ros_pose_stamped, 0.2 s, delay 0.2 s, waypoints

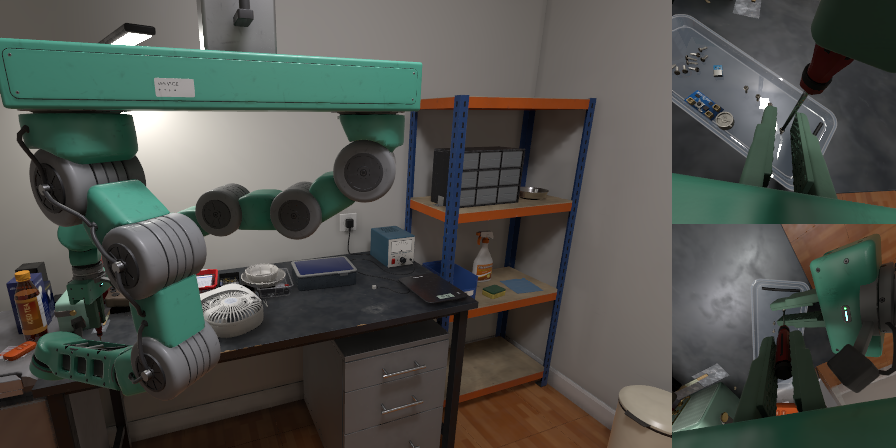R 340 343 110, 0 0 -100, -96 30 0, 14. L 354 341 12, 81 -15 -57, -19 -98 0, 16. Base. Camera -687 95 623, 90 -35 -27, -36 -93 0
right_pose: {position: {x: 0.3403, y: 0.3427, z: 0.1101}, orientation: {x: 0.593, y: -0.805, z: -0.002, w: 0.001}}
right_gripper: {position: 0.0139}
left_pose: {position: {x: 0.3537, y: 0.3411, z: 0.0120}, orientation: {x: 0.883, y: -0.085, z: 0.460, w: 0.043}}
left_gripper: {position: 0.0165}
base: {forward: 0.0000, left: 0.0000, turn_left: 0.000}

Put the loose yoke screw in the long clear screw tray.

right_pose: {position: {x: 0.3405, y: 0.3426, z: 0.1108}, orientation: {x: 0.595, y: -0.804, z: -0.001, w: 0.000}}
right_gripper: {position: 0.0001}
left_pose: {position: {x: 0.3536, y: 0.3411, z: 0.0119}, orientation: {x: 0.883, y: -0.084, z: 0.460, w: 0.043}}
left_gripper: {position: 0.0004}
base: {forward: 0.0004, left: 0.0002, turn_left: 0.000}
